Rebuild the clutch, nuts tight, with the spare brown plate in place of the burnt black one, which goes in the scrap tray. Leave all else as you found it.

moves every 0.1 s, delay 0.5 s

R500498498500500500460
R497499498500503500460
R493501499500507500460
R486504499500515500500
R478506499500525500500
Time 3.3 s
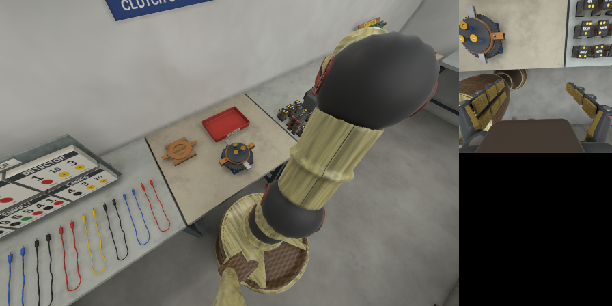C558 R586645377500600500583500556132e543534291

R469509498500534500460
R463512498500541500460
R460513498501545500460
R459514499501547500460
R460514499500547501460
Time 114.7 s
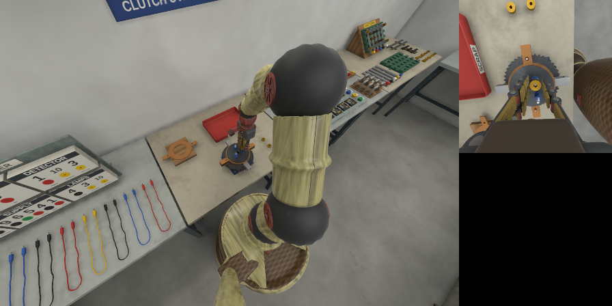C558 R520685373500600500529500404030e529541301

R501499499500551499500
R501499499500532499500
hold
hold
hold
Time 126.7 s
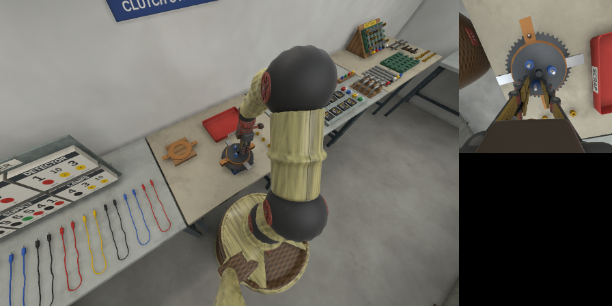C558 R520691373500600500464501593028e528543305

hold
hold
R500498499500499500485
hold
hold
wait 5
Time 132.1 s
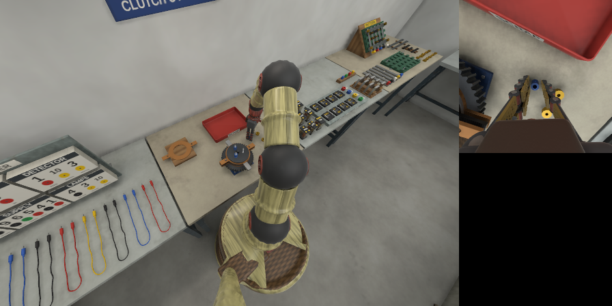C558 R536716416500600500548500588027e534569345

R500460497500507500500
R499451498500512500500
R497448496500516500500
R493451490500518500500
R488457482499518500500
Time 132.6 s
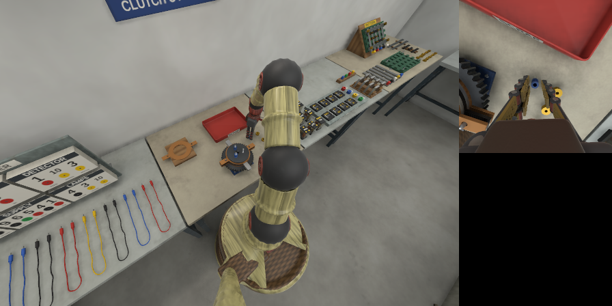C558 R536710416500600500549500587028e534566342

R482465474499518500500
R476474468499518500500
R472485461500518500500
R470493458500517500500
R469497456499516500500
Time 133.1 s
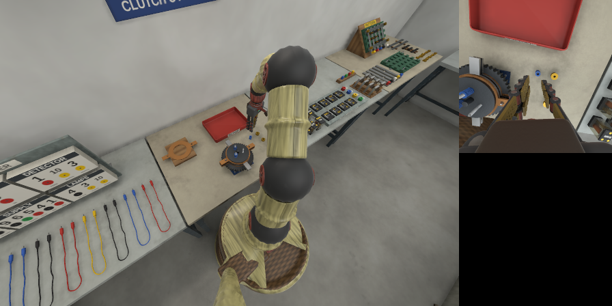C558 R534687413500600501569500572027e533555331

R469499457499516500500
R471503460499514501500
R476506465499512501500
R485512479499508501500
R494517491
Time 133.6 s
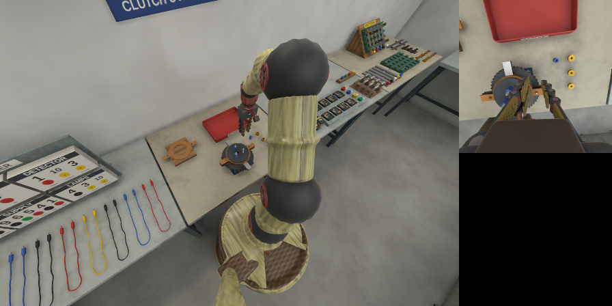C558 R521678395500600501589499546027e529545314

R499519498
R501517500
R501514499
R501511498
R501505499
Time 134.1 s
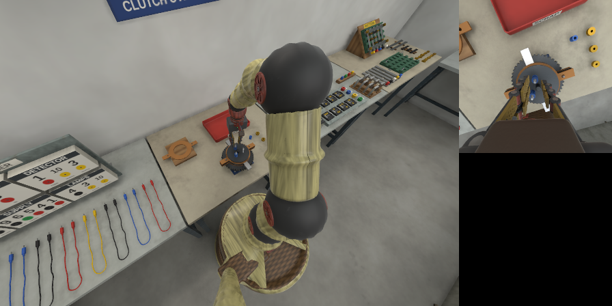C558 R509683379500600500597500526027e525542305

hold
hold
R500498499
R500498499501500500485
hold
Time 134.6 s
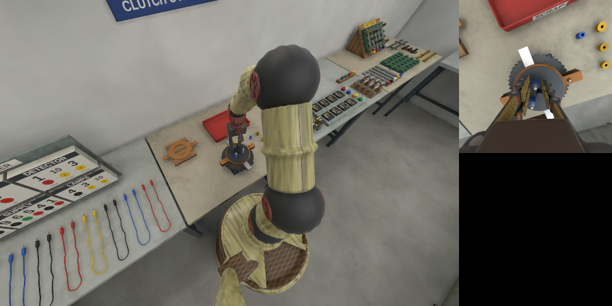C558 R509691379500600500596501526027e524545309

R500499499500500500500
hold
hold
hold
hold
hold
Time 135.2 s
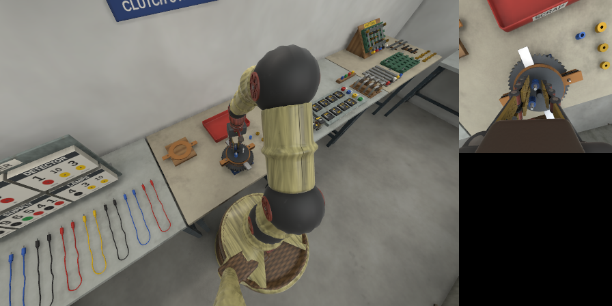C558 R509691379500600500596500526028e524545309

hold
R500498499500500500495
hold
hold
hold
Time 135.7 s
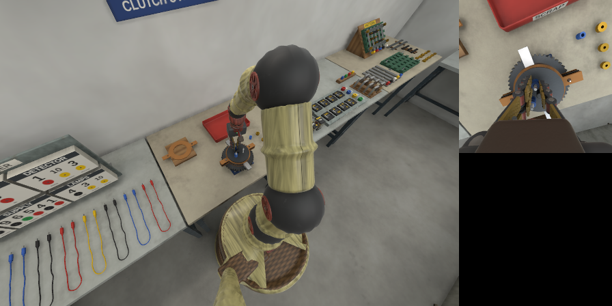C558 R509691379500600500596500526016e524545309

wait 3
R501492499
R501485499
R501478499
R502474500
R508475505500502500500
R517481512500504500500
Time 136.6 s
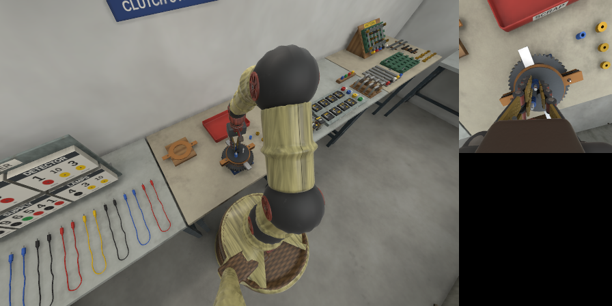C558 R509690379500600500596500526016e524544308

R531489521500506499500
R541497526500507499500
R545499529500508500500
R545500528500509500500
R544503528501510499500
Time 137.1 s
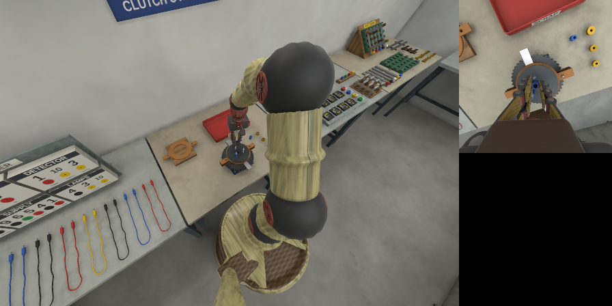C558 R512678382499600500597501524016e527541304

R541510526501510498500
R532524520501510499500
R522538514501511499500
R511548506501511499500
R503550501501509499500
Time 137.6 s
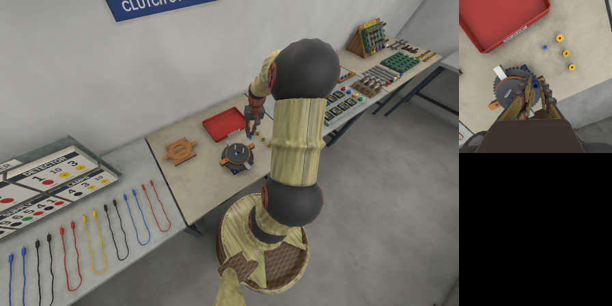C558 R532678395499600499599501510016e532544311

R499547498501507499500
R499541497501505500500
R499530498501503500500
R499519498
R499511498
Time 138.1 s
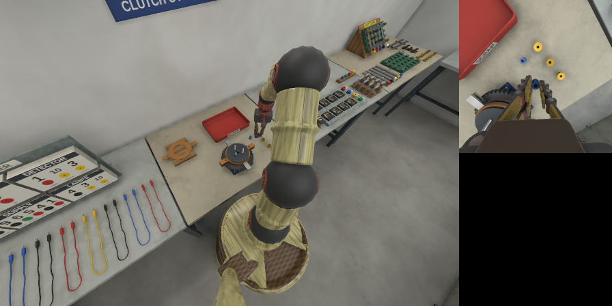C558 R545699403500600499599500490016e538556329

R499508498
R500504498
hold
hold
R500500498500500500512
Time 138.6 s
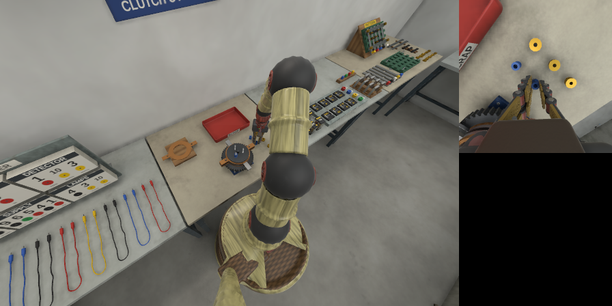C558 R545714403500600500599500485016e539564337

hold
hold
hold
hold
hold
hold
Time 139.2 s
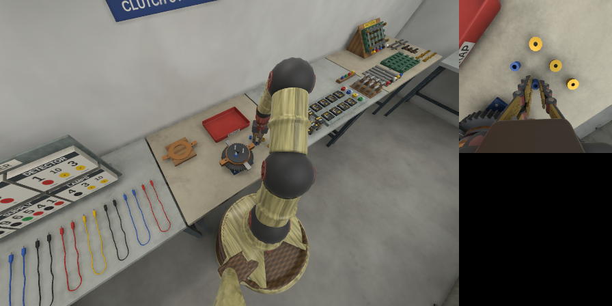C558 R545715403500600501599500485016e539564338

hold
hold
R500492499
R500483499
R500470499
R499459499
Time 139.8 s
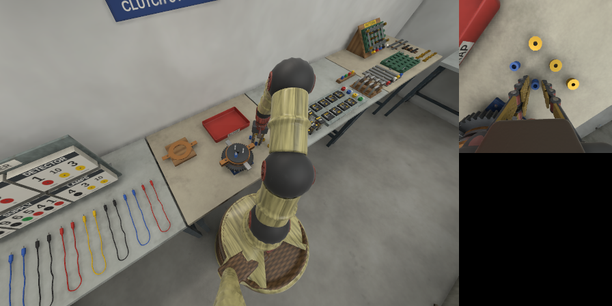C558 R545716403500600500599500485028e539564338

R498450498
R495447495
R489449487
R482454480
R473465471
R467476466
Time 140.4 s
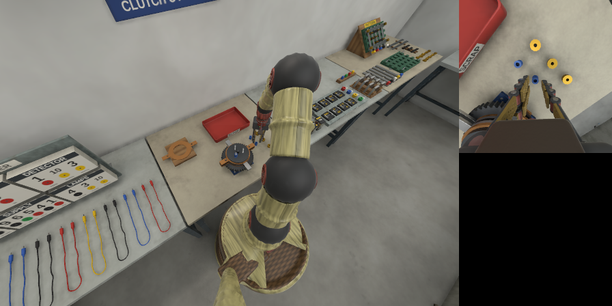C558 R544702403500600501599500485028e538555329

R464488462
R463495461
R462498460
R463499460
R465503462
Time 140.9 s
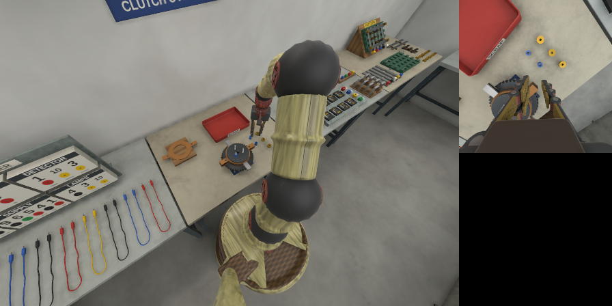C558 R535680394500600501599500485028e533543310

R470507467
R481512479
R492517491
R499520497
R501518499
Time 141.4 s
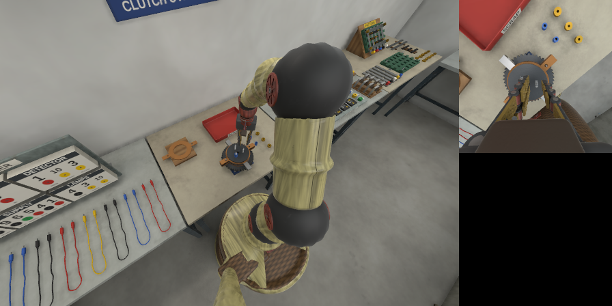C558 R516678374501600501599499485028e528539295

R501514499
R501511499
R500506498
R500501499
hold
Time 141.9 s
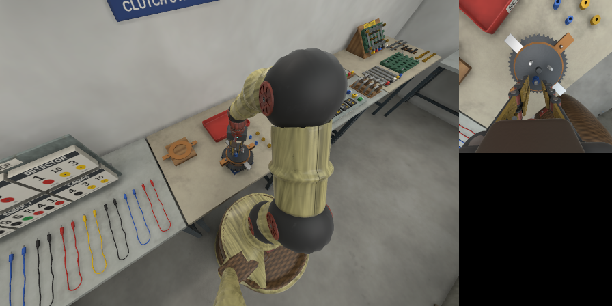C558 R509685367501600501599500485028e526540297

hold
R501498499500500500485
hold
hold
hold
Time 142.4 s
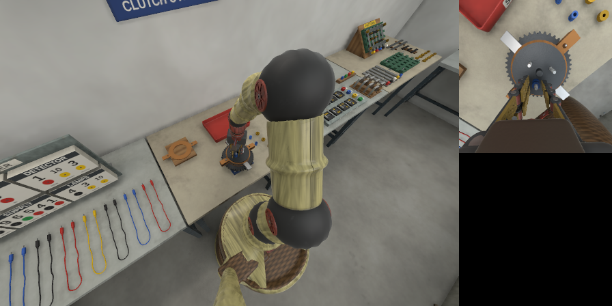C558 R509691366500600500599500485028e525542300

hold
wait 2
R500499500
hold
R500499500500500500495
hold
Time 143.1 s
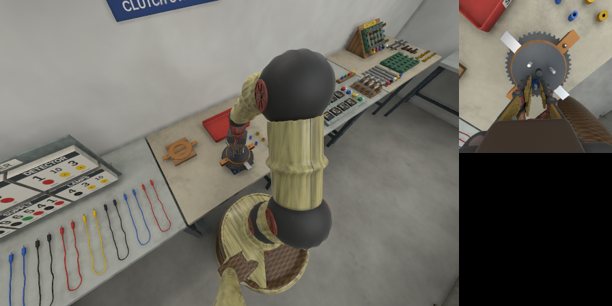C558 R509691366500600500599500485017e525542300

hold
hold
hold
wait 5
R500492500
R500485500
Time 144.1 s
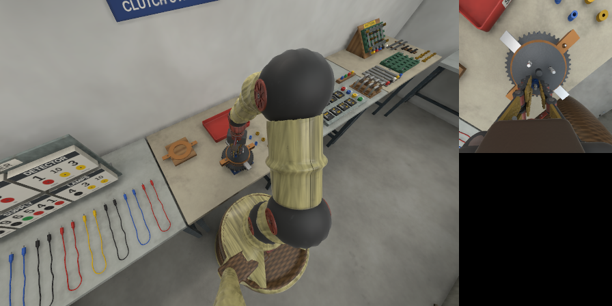C558 R509691366500600500599500485016e525542301

R500476500
R502472500
R512475506
R524482513
R538490521
R547496524
R550499526
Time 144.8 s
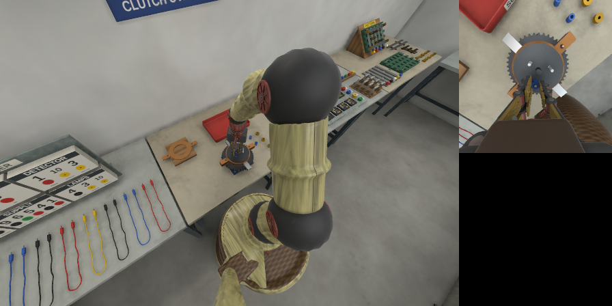C558 R509686366500600500599500485016e526540297

R550499526
R550501525
R548505523
R541519520
R532533516
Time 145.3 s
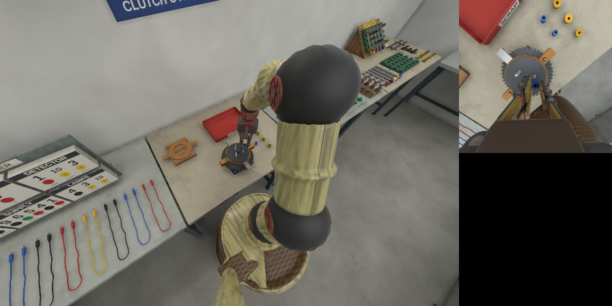C558 R526678376499600500599501485016e532540299

R519546509
R507551503
R500551498
R499545497
R499534498
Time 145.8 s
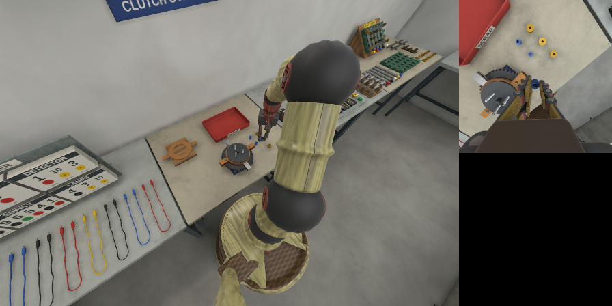C558 R550684389499600499599501485016e539546314

R499522498
R499513498
R499508498
R499504499
hold
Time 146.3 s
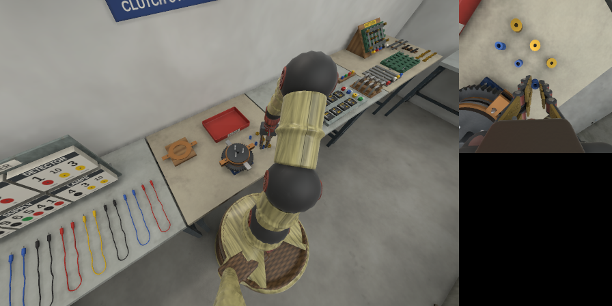C558 R554709390500600500599500485016e543558329

hold
R500501499500500501512
hold
R500501498500500500500
hold
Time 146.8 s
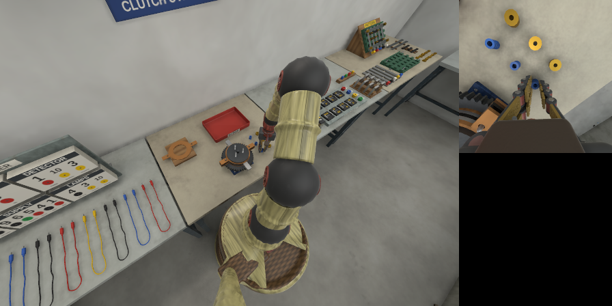C558 R553715391500600500599500485016e543560331

hold
hold
hold
hold
R499498499
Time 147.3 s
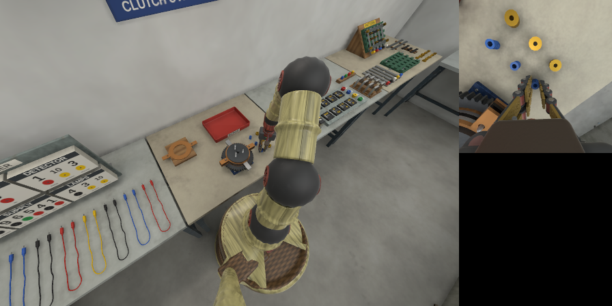C558 R553715391500600500599500485016e543560332

hold
hold
hold
R500492498500500500492
R500484498
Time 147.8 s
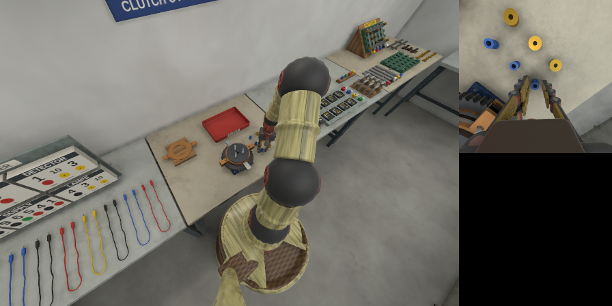C558 R553716390500600500599500485028e543560331

R500471499500504500500
R500461499500508500500
R498452498500512500500
R496449497500516500500
R491452496499518500500
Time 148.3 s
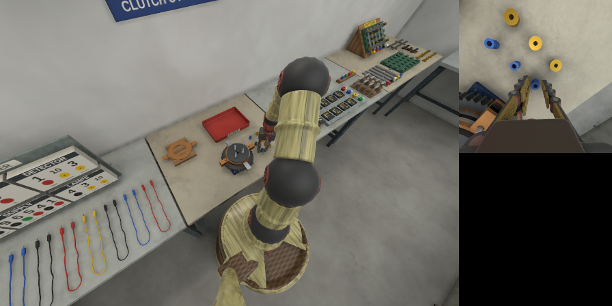C558 R553714390500600500599500485028e543559329

R484458493499518500500
R475467489499519500500
R468474486500519500500
R460484481500518500500
R455490479500518500500
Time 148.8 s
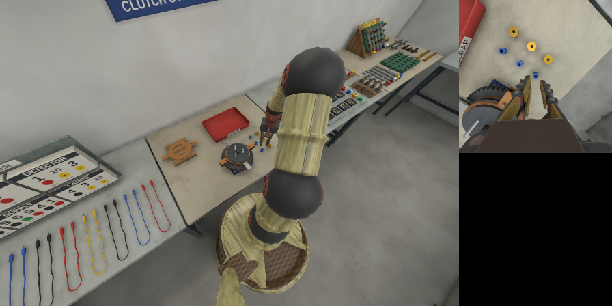C558 R552692390500600501594500465020e540547315

R453496478499518501500
R453498478499517501500
R456501480500515501500
R462504483500512501500
R476508488500508501500
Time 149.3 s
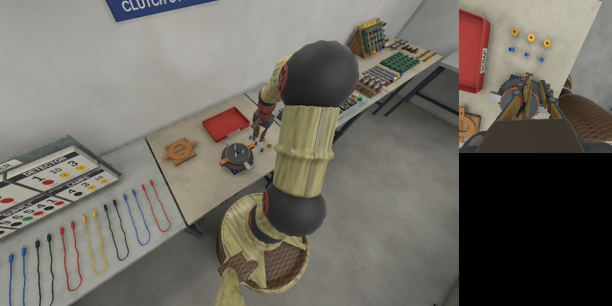C558 R536679383501600501577500436020e532541302

R490511494500504501500
hold
R501502500
hold
hold
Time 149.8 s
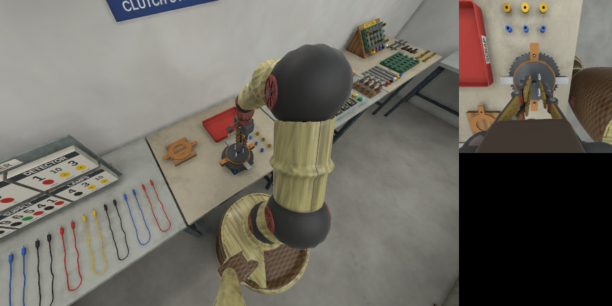C558 R515679374501600500558500418020e528539297

R500504499
R500509499
R500513499
R500514499
R501514499
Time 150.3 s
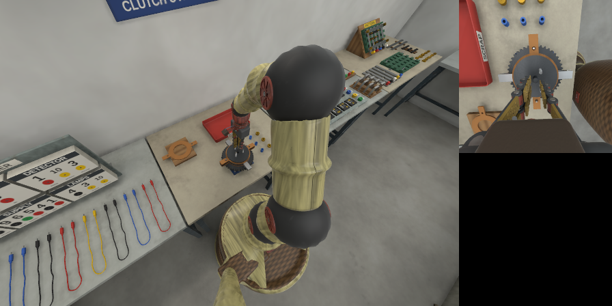C558 R513682373500600500555500416020e527540298

R501511499
R501505499
hold
hold
R500499499500500500480
